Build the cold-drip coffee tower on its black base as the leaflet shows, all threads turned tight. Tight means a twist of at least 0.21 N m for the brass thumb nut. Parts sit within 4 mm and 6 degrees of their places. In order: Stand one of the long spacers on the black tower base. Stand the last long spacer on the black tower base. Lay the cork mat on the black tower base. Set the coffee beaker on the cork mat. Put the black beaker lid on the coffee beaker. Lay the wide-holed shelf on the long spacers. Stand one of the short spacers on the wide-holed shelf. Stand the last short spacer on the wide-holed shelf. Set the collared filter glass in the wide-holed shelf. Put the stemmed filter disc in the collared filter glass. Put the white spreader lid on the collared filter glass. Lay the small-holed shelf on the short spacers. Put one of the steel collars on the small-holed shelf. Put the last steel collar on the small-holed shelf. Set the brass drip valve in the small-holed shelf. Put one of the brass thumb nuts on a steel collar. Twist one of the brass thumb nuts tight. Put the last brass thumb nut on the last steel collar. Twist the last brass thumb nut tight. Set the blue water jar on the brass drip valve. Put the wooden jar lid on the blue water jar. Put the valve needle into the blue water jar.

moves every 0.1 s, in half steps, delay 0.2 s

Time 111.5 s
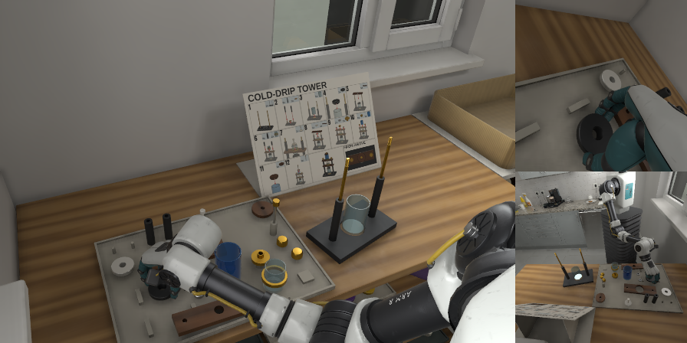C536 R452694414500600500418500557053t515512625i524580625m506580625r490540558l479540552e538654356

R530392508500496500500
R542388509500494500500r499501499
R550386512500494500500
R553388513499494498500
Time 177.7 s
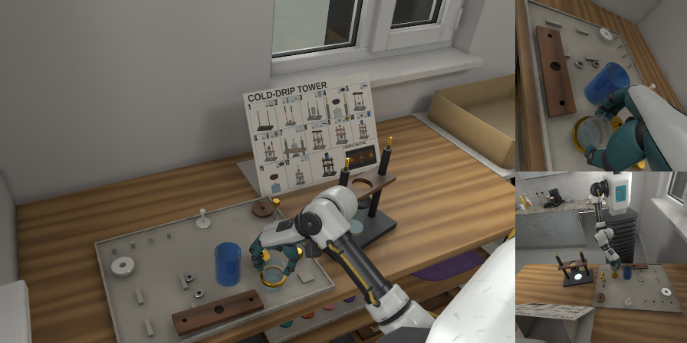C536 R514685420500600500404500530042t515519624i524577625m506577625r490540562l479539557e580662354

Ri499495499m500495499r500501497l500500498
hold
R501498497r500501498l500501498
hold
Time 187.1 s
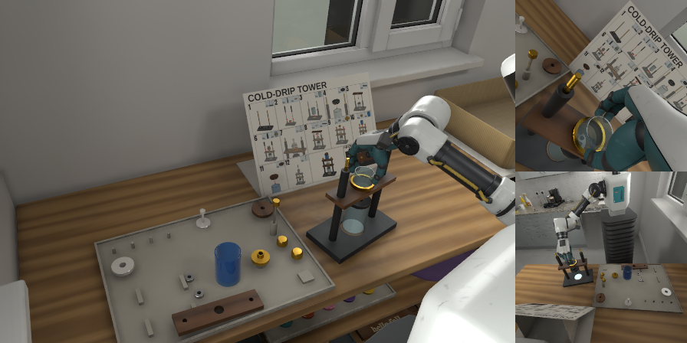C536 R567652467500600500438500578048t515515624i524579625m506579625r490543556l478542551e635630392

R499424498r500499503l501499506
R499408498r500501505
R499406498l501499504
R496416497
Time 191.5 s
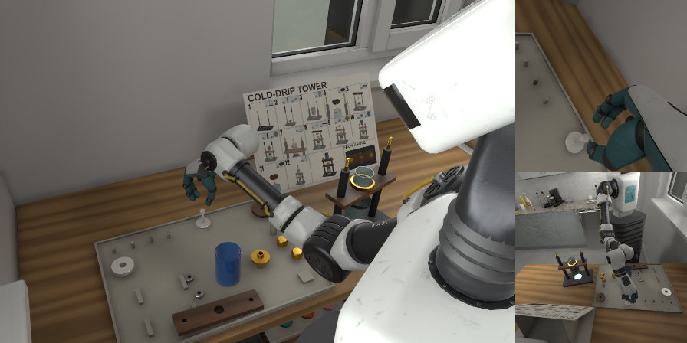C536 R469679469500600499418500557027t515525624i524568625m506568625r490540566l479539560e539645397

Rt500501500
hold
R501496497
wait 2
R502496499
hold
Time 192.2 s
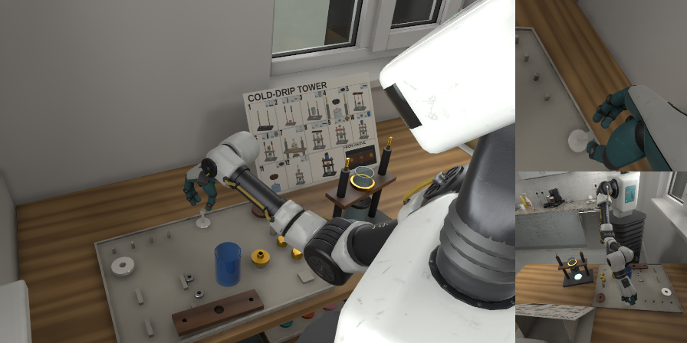C536 R469681469500600500418500557027t515526624i524568625m506568625r490540566l479539560e540645396

hold
R501496497
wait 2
R501498497
R500504496
R500508496
R500508496
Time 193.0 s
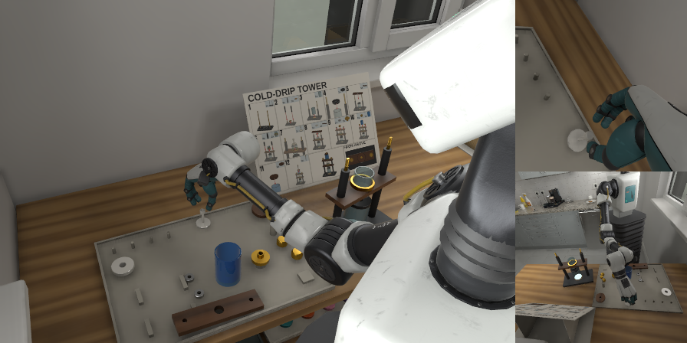C536 R469681470500600500418500557027t515526624i524568625m506568625r490540566l479539560e540645396

R500508496
R500508496
R500510496
R501508497
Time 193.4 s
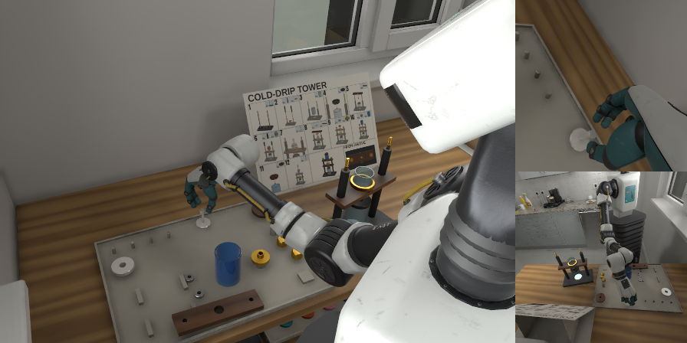C536 R469684469500600500418500557027t515526624i524568625m506568625r490540566l479539560e540646396

R501510497
R501508497
R501506497
hold
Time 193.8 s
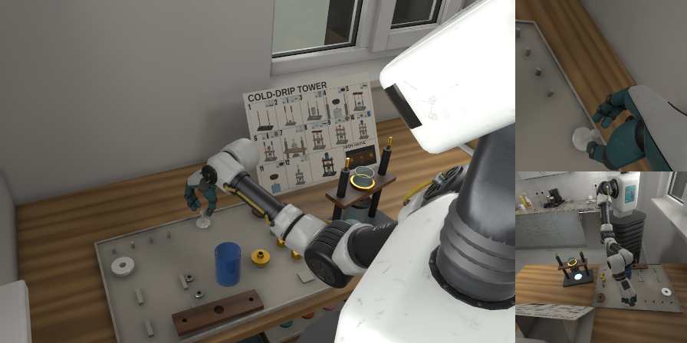C536 R469686469500600500418500557027t515526624i524568625m506568625r490540566l479539560e540646395

R499498498
Rt500504500i500496500m500496500
Rt500505500m500495500
R501496497i500495500m500495500
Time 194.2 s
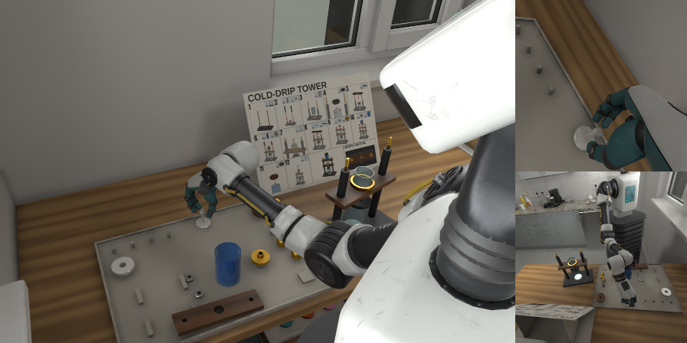C536 R469688469500600500418500557027t515526624i524568625m506568625r490540566l479539560e540646395

Rt500504500i500495500m500495500
Rt500504500i500495500m500495500
Rt500504500i500495500m500495500
Rt500504500i500495500m500495500
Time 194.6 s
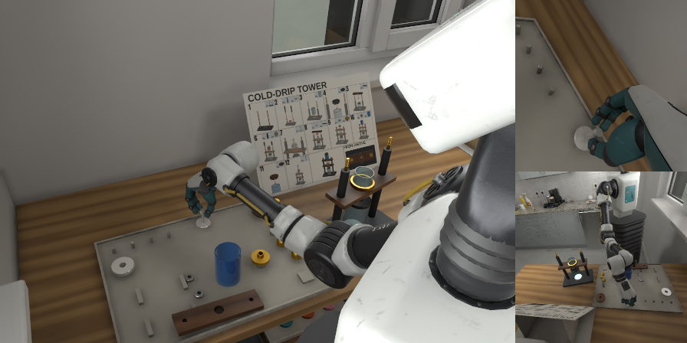C536 R469688469500600500418500557016t515531624i524562625m506562625r490540566l479539560e540646395

Rt500504500i500495500m500495500
Rt500501500i500498500m500499500
Rt500505498i499498499m500498498r500500499l500500499
Rt501510496i499497498m500497497r500500497l500500498
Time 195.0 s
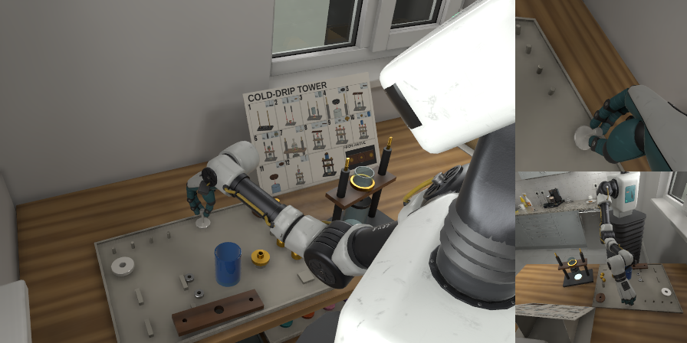C536 R469688469500600500418500557007t515534625i524557626m506557626r490540566l479539560e540646395

Rt501512496i499495498m500495497l500500497
Ri499495498r500500497
Rr500500497l501500497
Rr500500497
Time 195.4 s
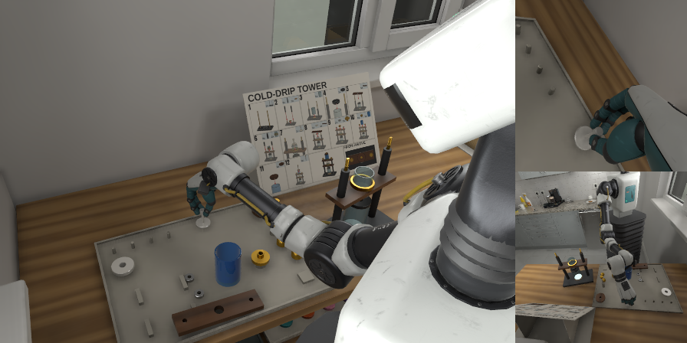C536 R469688469500600500418500557006t516536624i524557625m506557625r490540564l479539558e540646395

Rr500500497l500501498
Rr500500497l500500498
hold
R501486497r500501498l500501498
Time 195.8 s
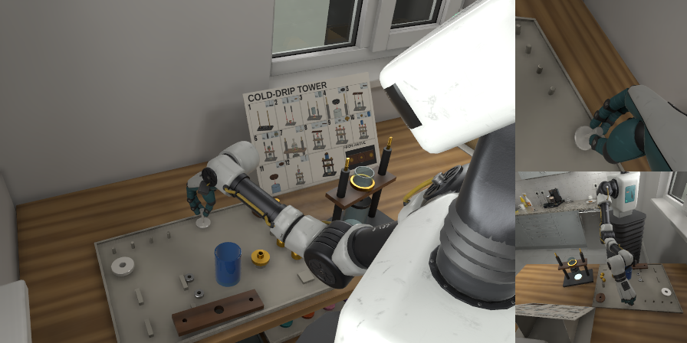C536 R469688469500600500418500557005t516536624i524557625m507557625r490540560l479540555e540646395

R501468497
R505444497
R513418494r499501499l500501499
R524400491
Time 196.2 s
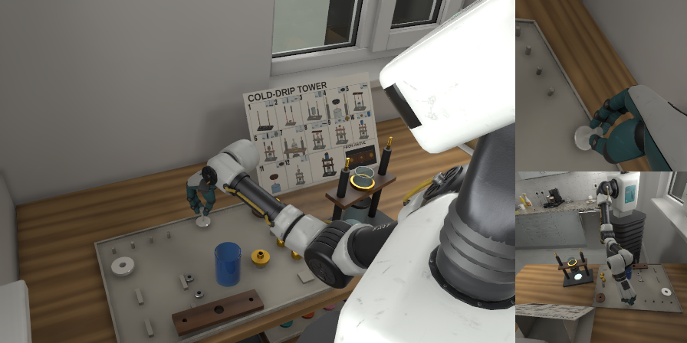C536 R469685469500600500418500557005t516536624i524557625m507557625r490541558l479541552e540646395

R539390488
R549388486r500501499
R555388485
R555388485
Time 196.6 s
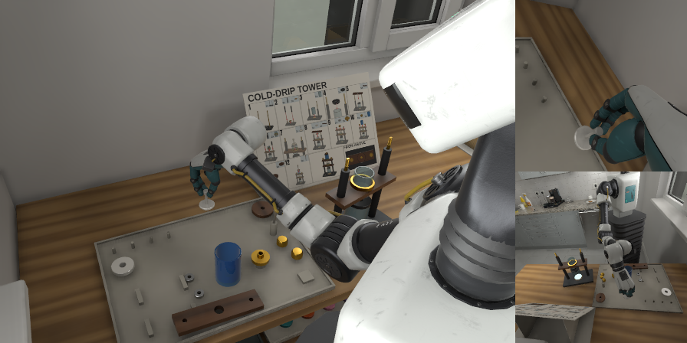C536 R473668468500600500418499557005t516536624i524557625m507557625r490541557l478542552e544645399

R557388484
R557388484
R558388483
R557390484
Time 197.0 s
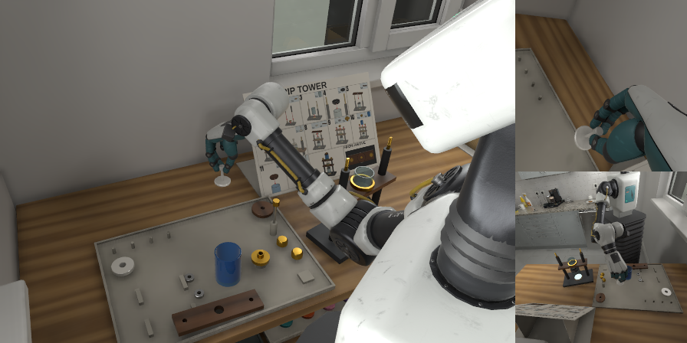C536 R482650466499600501418499557005t516536624i524557625m507557625r490542556l478542551e554641406

R555394485
R547404487
R539420488
R526444490
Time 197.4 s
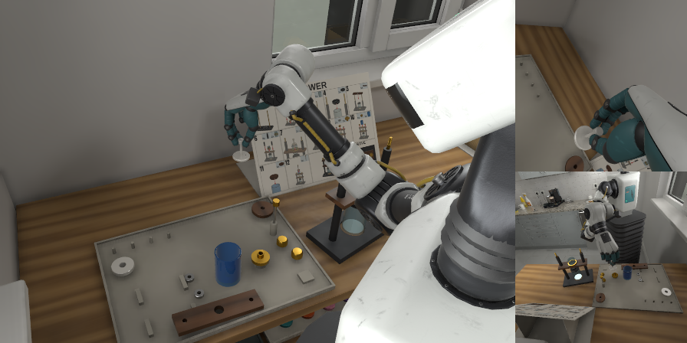C536 R495627463500600501418499557005t516536624i524557625m507557625r490542556l478542551e566631417

hold
R503488496
hold
R499496498
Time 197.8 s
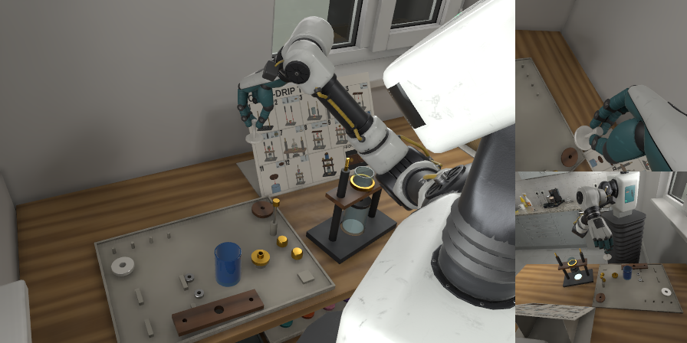C536 R501616462500600500418500557005t516536624i524557625m507557625r490542556l478542551e574621422

hold
hold
B499499496
B494495484
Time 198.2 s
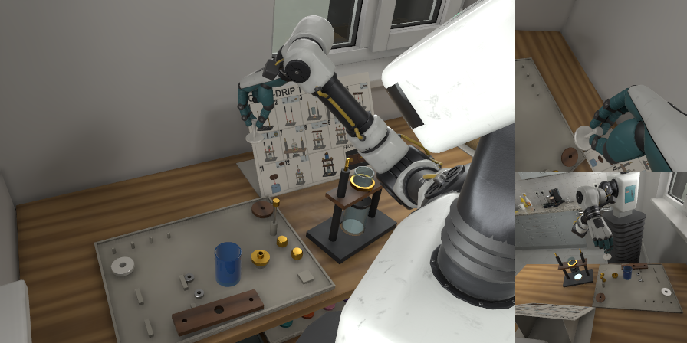C536 R501616462500600500418500557005t516536624i524557625m507557625r490542556l478542551e574621422

B487488467
B480483451
B476480440
B475479437
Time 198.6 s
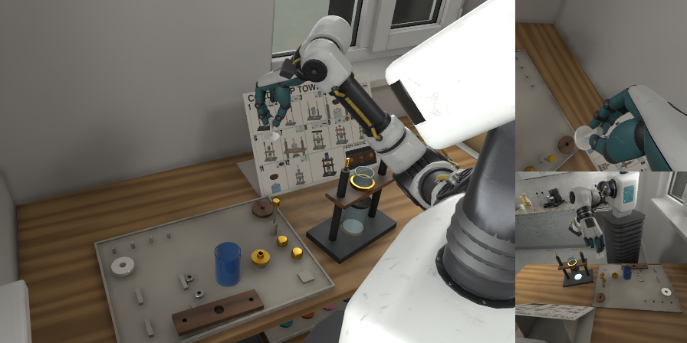C536 R514616465500600500422500562005t516536624i524557625m507557625r490542556l478542551e584621421

B476480440
B479483448
B486488463
B493494482
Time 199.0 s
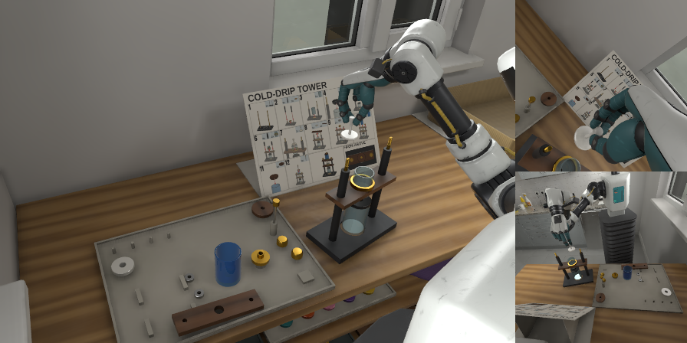C536 R558616468499600500434500575005t516536624i524557625m507557625r490542556l478542551e616621413

hold
hold
hold
hold
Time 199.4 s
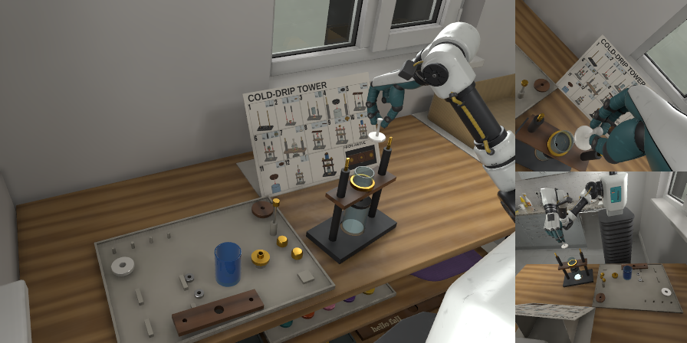C536 R569616467499600500438500578005t516536624i524557625m507557625r490542556l478542551e626622408

hold
hold
hold
hold
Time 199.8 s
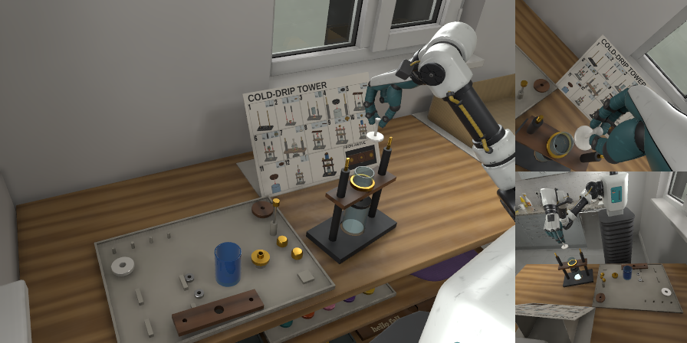C536 R569616467500600500438500578005t516536624i524557625m507557625r490542556l478542551e627621408

hold
hold
R496514497
R495536498501500502500
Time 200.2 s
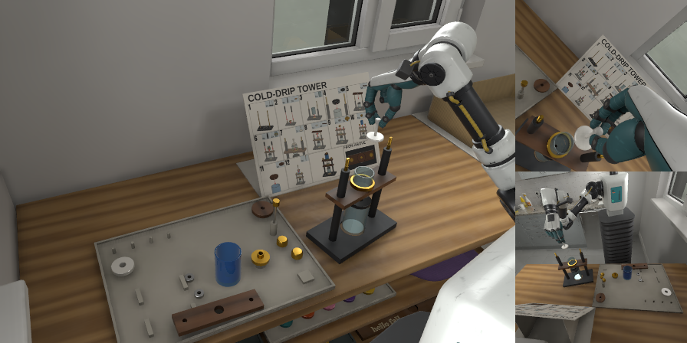C536 R568616467500600500438500578005t516536624i524557625m507557625r490542556l478542551e627621408

R492558497500500504500
R495570498500500504500
R496572497500500504500
R496566497
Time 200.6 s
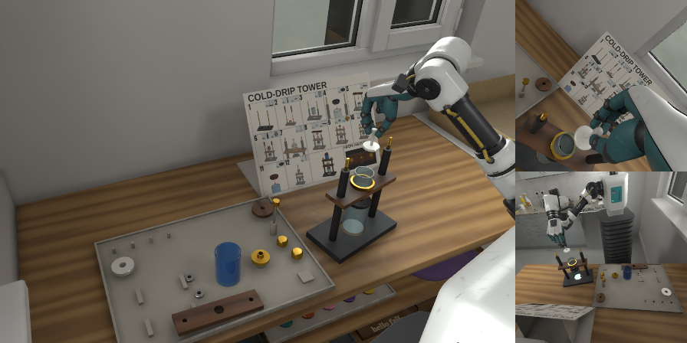C536 R567624467498600500438499578005t516536624i524557625m507557625r490542556l478542551e630623405

R496548497
R496534497
R499516498
R499506498
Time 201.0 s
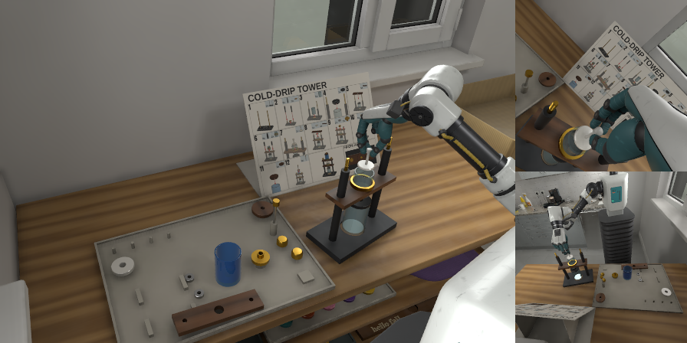C536 R567636467497600500438498578005t516536624i524557625m507557625r490542556l478542551e634627400

hold
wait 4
R497496499
hold
hold
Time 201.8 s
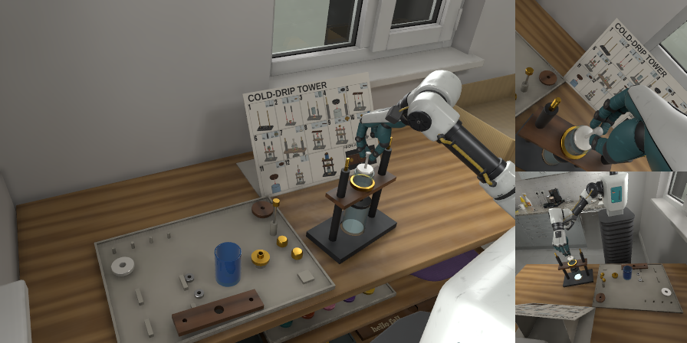C536 R567638467497600500438498578005t516536624i524557625m507557625r490542556l478542551e635628399

R496496497
hold
hold
R499498498
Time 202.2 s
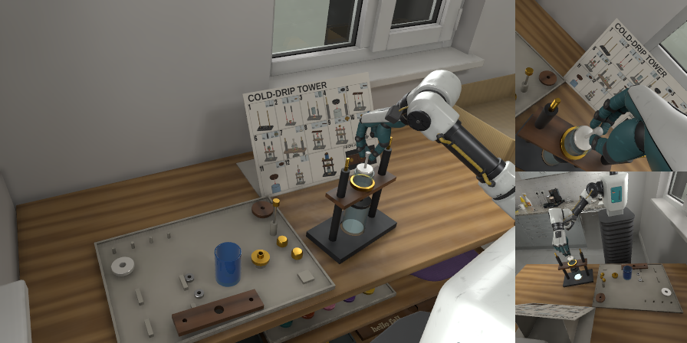C536 R567638467497600500438498578005t516536624i524557625m507557625r490542556l478542551e634629399

R501502497
R501508497
R499508498
R499508498
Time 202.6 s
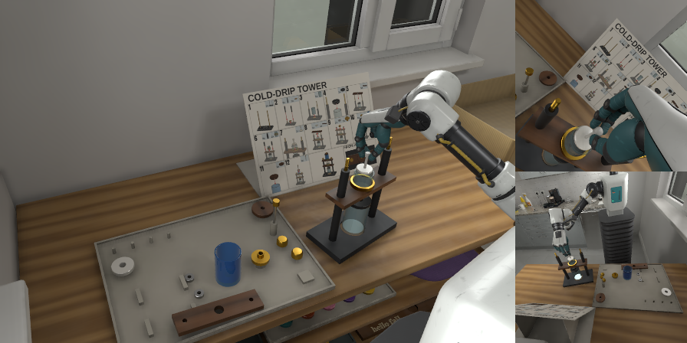C536 R567639467497600500438498578005t516536624i524557625m507557625r490542556l478542551e634629399

R498508496
R498510496
R496510497
R497508499
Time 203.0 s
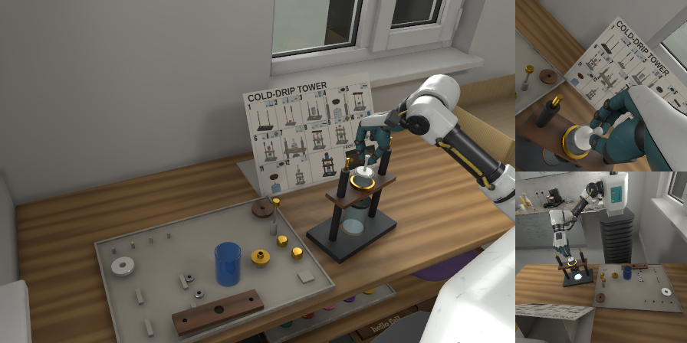C536 R567641467497600500438498578005t516536624i524557625m507557625r490542556l478542551e635629398

R499508498
R499508498
R499508498
R498508496
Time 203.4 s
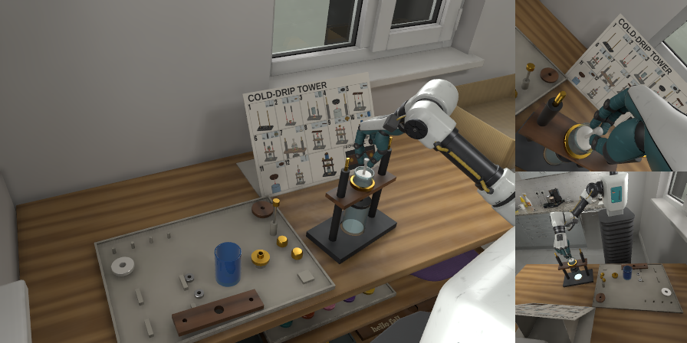C536 R567643467496600500438498578005t516536624i524557625m507557625r490542556l478542551e634631397

R498508496
R498508496
R499508498
R499508498
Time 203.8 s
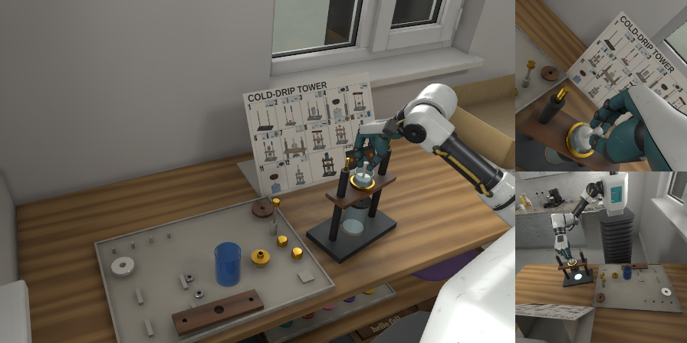C536 R567646467497600500438498578005t516536624i524557625m507557625r490542556l478542551e635632396

R497508499
R497506499
hold
hold
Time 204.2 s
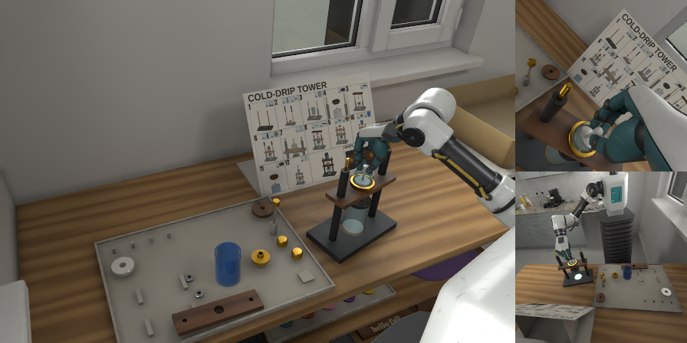C536 R567648467497600500438498578005t516536624i524557625m507557625r490542556l478542551e634633395

R498498496
hold
Rt501507498m499497499r500501499
R499496498t500502500i500498500m500499500r500501500
R499494498t500499500i500501500m500501500r500499500
Rt500497500i500503500m501503500r500499500
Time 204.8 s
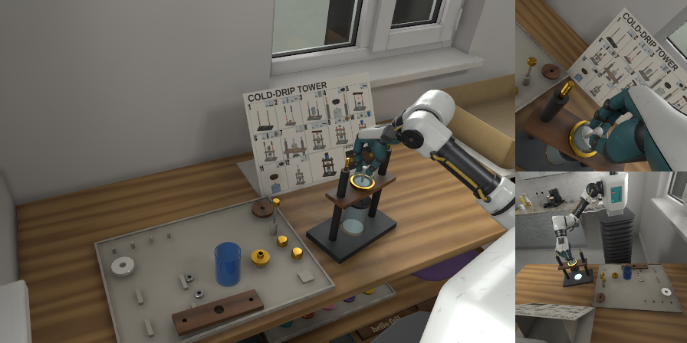C536 R567649467497600500438498578006t516536624i524557625m506557625r490543556l478542551e634633395

R499492498i500504500m500503500
R499482498t500498500
R499470498i500502500m500502500r500500503l500499502
R497452499m500502500r500499504l500499503
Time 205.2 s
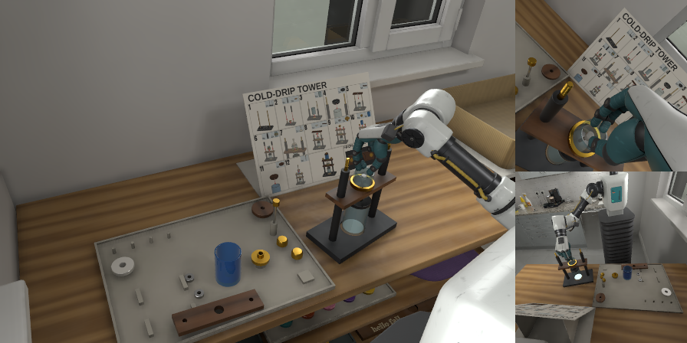C536 R567648467497600500438498578012t515533624i524560625m507560625r490542556l478542551e634633395

R496436497i499501500r500499507
R498422496t500499500l501497503
R498418496499498498500r500500504l501498503
R497426499500498496500l501499503
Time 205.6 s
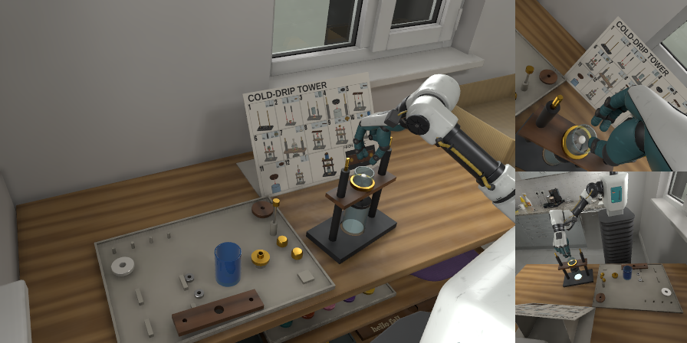C536 R567639467497600500438498578014t515532624i524562625m507562625r490540562l478540554e634629398

R496442497501498493500r500500502
R496466497l500500502
hold
R499494498
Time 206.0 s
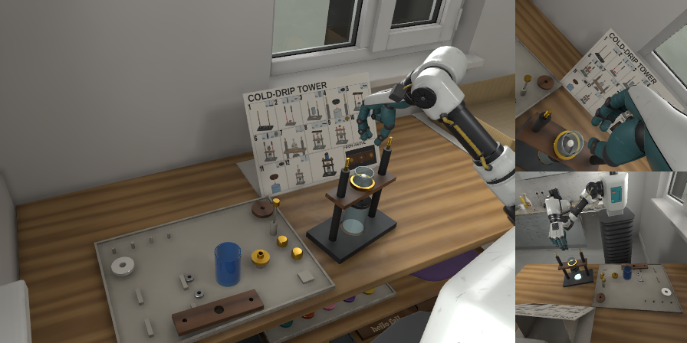C536 R567626467499600500437499578015t515531624i524562625m507562625r490540565l479539558e630626403

R499496498l500501501
hold
B500501503
B501503514
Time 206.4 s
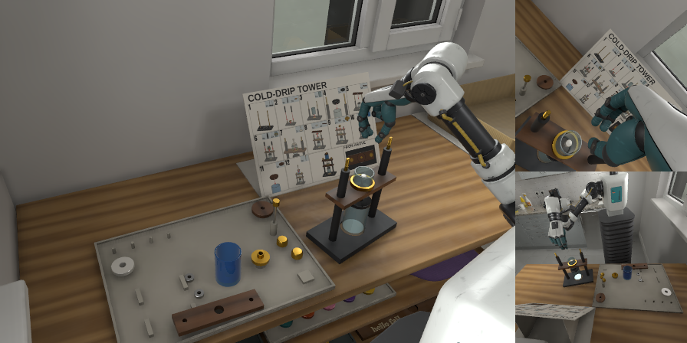C536 R567625467500600500437500578015t515531624i524562625m507562625r490540566l479539559e628626404

B503506528
B505509542
B505511554
B506514564
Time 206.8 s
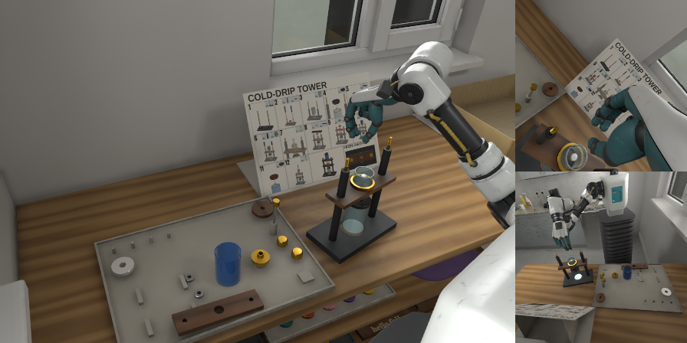C536 R557625466500600500433500574015t515531624i523562625m507562625r490540566l479539560e623626407

B507515571
B507516573
B507516573
B506515569
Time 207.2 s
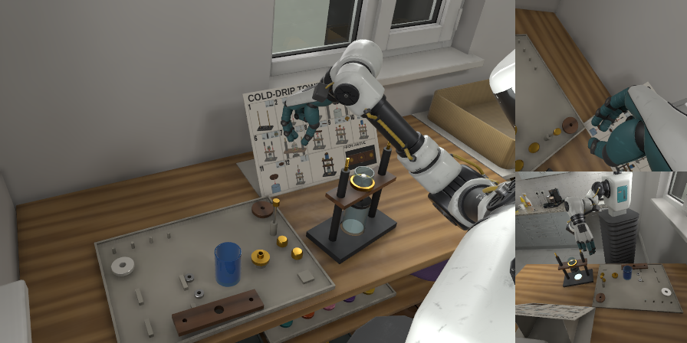C536 R520625460500600500420500560015t515531624i524562625m507562625r490540566l479539560e598626414

B505513561
B505511552
B504508540
B503505526
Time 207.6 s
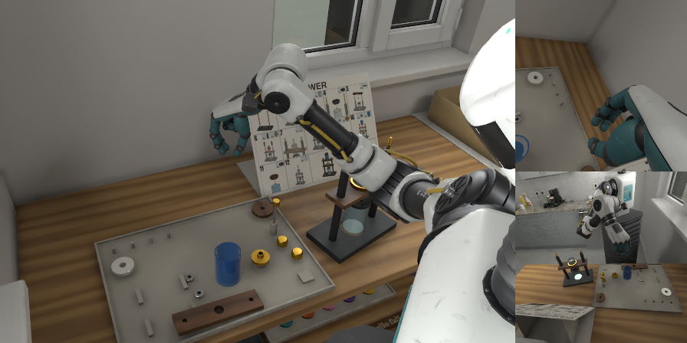C536 R485625447500600500410500543015t515531624i524562625m507562625r490540566l479539560e571626417

hold
hold
hold
hold
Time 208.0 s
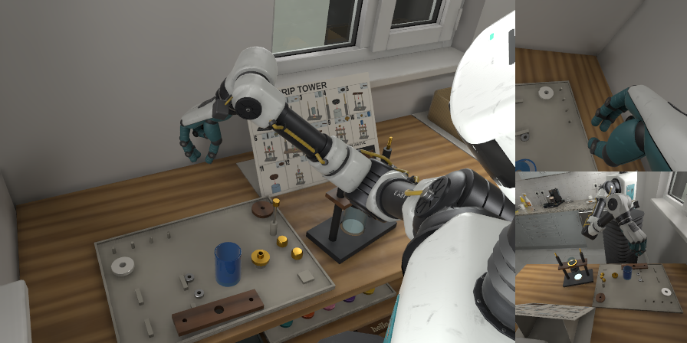C536 R474625441500600500407500537015t515531624i524562625m507562625r490540566l479539560e559625417

hold
hold
hold
hold
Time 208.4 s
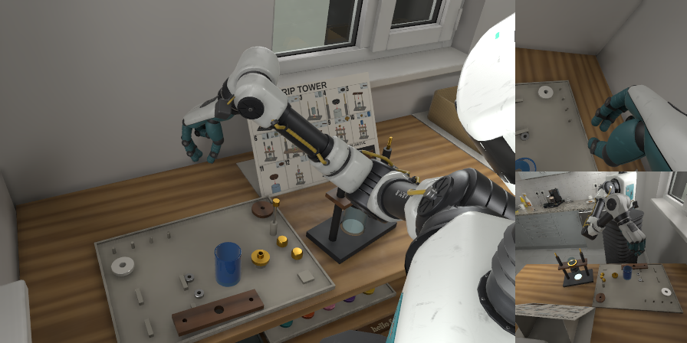C536 R475625441500600500407500537015t515531624i524562625m507562625r490540566l479539560e559626417

hold
R486512493t500494500i500506500m500506500
R468530489500502500500t500482500i500518500m500518500
R448552483500504500500t500477500i500520500m500520500
R435564480i500517500m500517500
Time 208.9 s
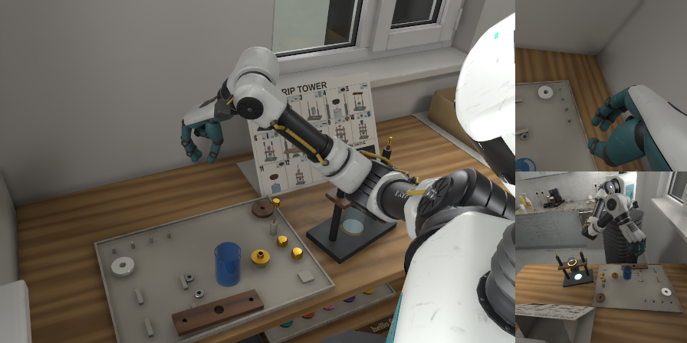C536 R474626441500600500407500537018t515530624i524563625m507563625r490540566l479539560e558627416

R427574477502504499500
R427578477502504499500
R427578477502506499500
R428576479
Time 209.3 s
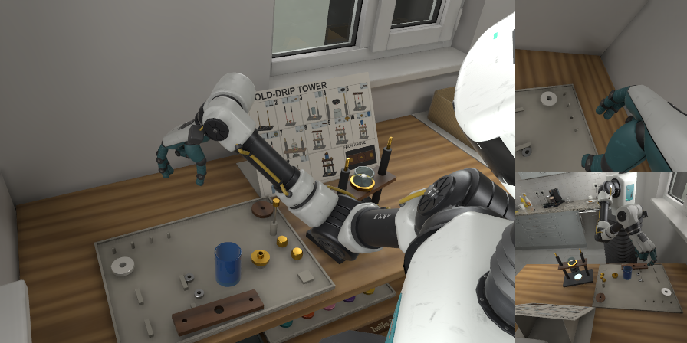C536 R462638438500600500408500539062t515508624i524585626m507585625r490540566l479539560e541639402

R426578480501504502500
R426576480501504502500
R428578479501506502500
R428578479503506501500
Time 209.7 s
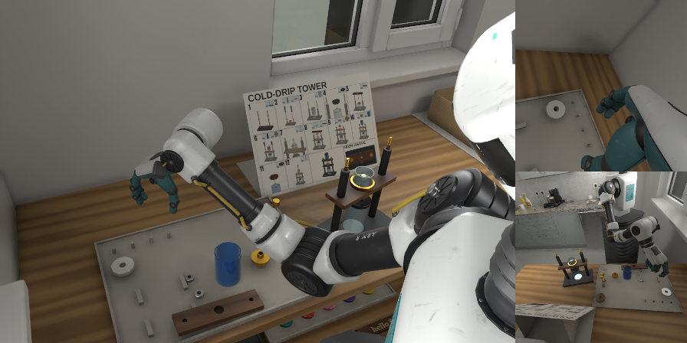C536 R448654434500600500409500542064t515507624i524586626m507586625r490540566l479539560e528645387

R432580479503506501500
R438584481
R454582487501504502500
R472580491
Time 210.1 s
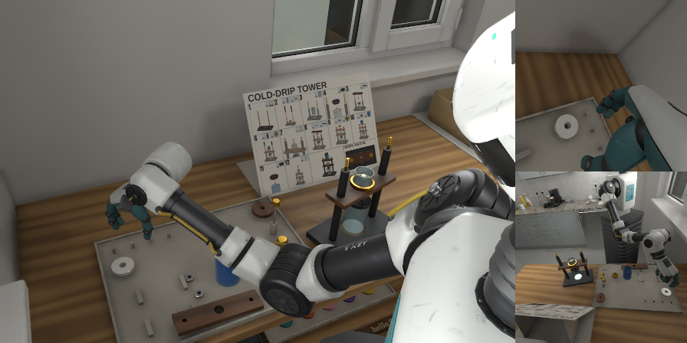C536 R434670430500600499411501545064t515507624i524586626m507586625r490540566l479539560e518644377

R488566497
R497548499
R502524499
hold
